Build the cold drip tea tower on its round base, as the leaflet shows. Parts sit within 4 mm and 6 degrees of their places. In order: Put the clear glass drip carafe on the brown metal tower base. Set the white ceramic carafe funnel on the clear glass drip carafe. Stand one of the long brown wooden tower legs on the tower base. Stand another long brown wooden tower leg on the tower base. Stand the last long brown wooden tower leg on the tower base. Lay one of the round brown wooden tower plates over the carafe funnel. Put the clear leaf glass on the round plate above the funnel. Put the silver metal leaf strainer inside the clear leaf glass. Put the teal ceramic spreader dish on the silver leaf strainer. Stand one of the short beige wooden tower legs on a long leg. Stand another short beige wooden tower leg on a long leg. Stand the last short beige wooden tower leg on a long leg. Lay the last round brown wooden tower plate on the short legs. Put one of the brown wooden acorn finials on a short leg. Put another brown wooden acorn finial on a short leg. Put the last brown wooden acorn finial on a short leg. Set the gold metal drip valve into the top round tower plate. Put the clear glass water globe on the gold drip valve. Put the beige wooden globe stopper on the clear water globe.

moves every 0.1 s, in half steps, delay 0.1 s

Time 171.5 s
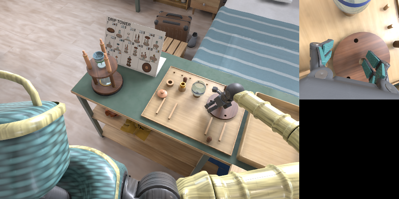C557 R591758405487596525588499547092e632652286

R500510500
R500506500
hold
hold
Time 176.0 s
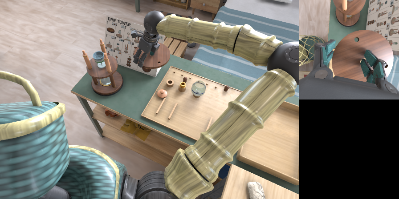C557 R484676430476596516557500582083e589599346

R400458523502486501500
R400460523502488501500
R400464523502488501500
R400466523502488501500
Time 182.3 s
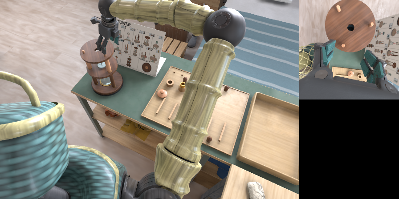C557 R449676448479597512562504578080e554595369

R597534509494536495500
R596540510495534493497
R594544509495534493500
R594546506497536495497
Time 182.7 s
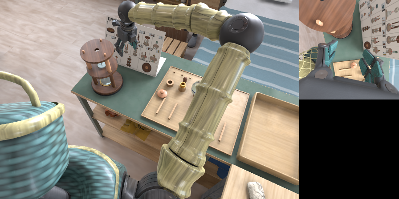C557 R471685450486598513581504558074e564595364

R594546506497536495500
R593546508494534495500
R593548510494534495497
R592548509494534495494
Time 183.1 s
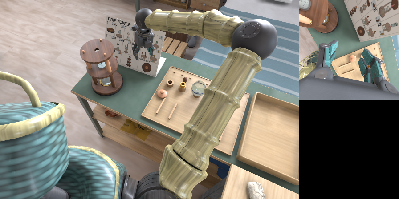C557 R490695451491599512593503537069e570597361

R593548508495534496500
R594548506494536498497
R593546508494536498500
R590548508494534498500
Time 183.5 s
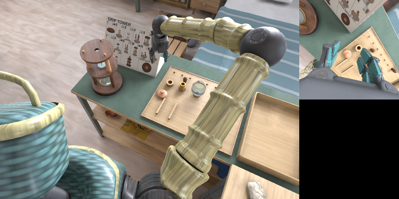C557 R513707453497600509600503508062e578602357

R591550506493534496500
R591552506494534498495
R590552508494534498500e517522499
R587554508494532498497e514526502
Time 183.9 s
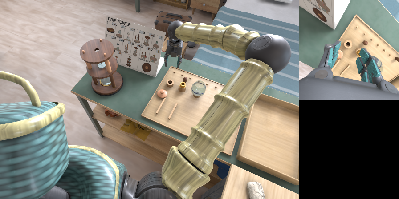C557 R534718455500600504598501481057e583607356

R582558509494530500500e516532503
R571560505494528500500e515536504
R560560503496522499500e510534506
R540558502498514499500
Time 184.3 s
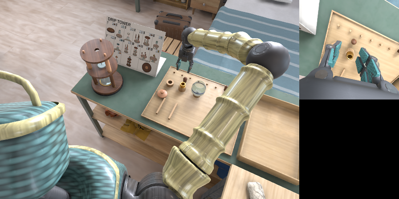C557 R550732456500600500592500461054e587615358

R517552501501508498500
R503544500
R498534499
R497520500
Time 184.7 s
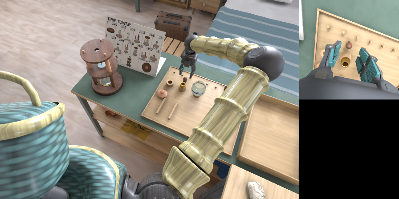C557 R553742457500600500591500458054e586620360

R498510499
R498504499
hold
hold
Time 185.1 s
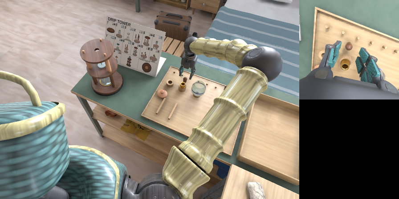C557 R553744457500600500591500458054e586621360

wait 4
R497500500
hold
hold
R500498500
R500500500
R499506502
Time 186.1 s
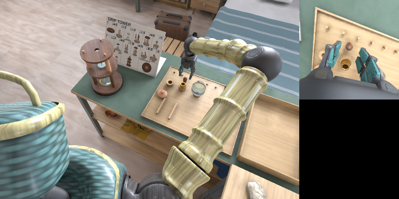C557 R553744457500600500591500458054e586621361

R499516502
R499536502
R500550500
R500550500
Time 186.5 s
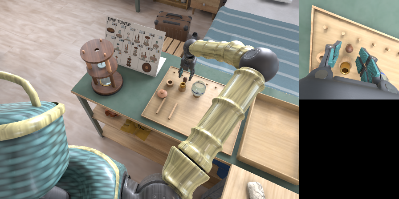C557 R553751457500600500591500458054e585625363

R499538502
R498524499500500500500
R498512499
hold
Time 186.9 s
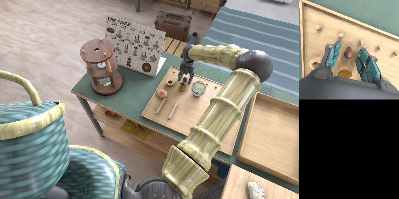C557 R553757457500600500591500458054e584629365

hold
R497498500500500500460
R498500499500500500460
R500500500500500500460
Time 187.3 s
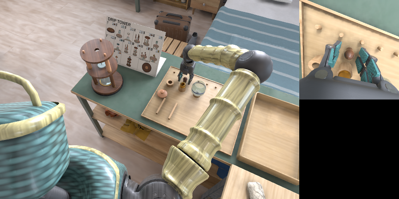C557 R553758457500600500591500458040e584629365

R500498500500500500460
hold
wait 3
R498496499
R498488499
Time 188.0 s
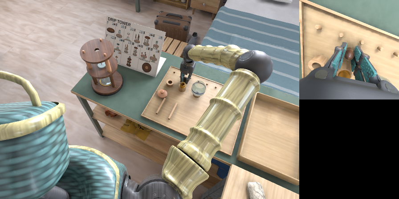C557 R553758457500600500591500458023e584629365

R498470499
R497450500
R494428500
R491410498500498500500
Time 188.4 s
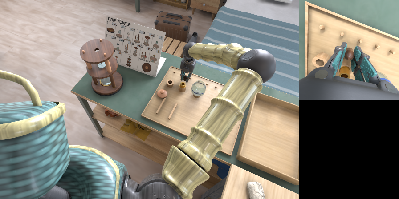C557 R552750457500600500591500458023e586623362

R481398497
R469398497498496499500
R449408499498492499500
R429418500497490500500
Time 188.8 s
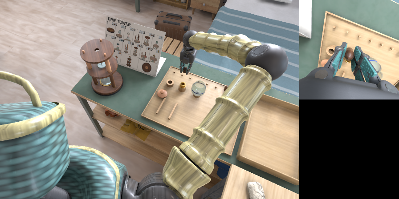C557 R547728457500600501592500461023e585612357

R414432496497490500500
R407440495500488500500
R405442495500486500500
R405444495500488500500
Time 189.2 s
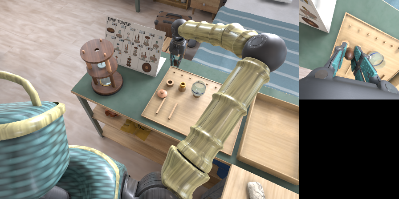C557 R529713456500600500595500469023e577604359

R403442497500488500500e452462514
R405444495499488502500
R405444495499488502500
R406444497500486500500
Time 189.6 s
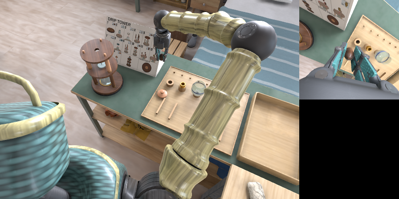C557 R510702455500600500597500477023e570598362

R406444497500486500500
R406444497500488500500
R405444495499488502500
R407444495499488502500
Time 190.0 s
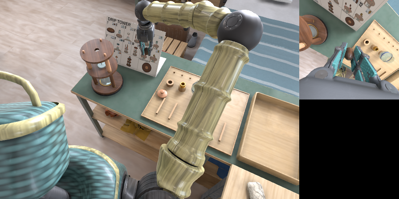C557 R486688455500600500599500488023e555590366

R406444497500488500500
R406444497500488500500
R405444495500486500500
R405446495500486500500
